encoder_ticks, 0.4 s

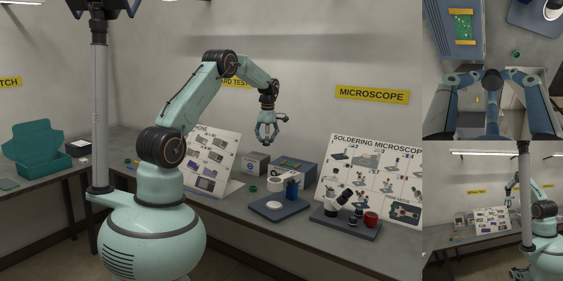R joints 13 38 70 2 63 -154, 582 -135 217, 1 -1 -100, -78 63 -1, 33, tips 0 -24 146, 19 12 146, -23 13 146. Torso joints 271. Base. Camera -795 -599 686, 83 46 -31, 48 -88 -1
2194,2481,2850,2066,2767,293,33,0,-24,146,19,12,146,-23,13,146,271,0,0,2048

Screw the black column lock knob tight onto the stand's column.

2194,2481,2849,2067,2767,292,18,-1,-4,137,-4,-1,133,3,-3,131,271,-43,-71,2077
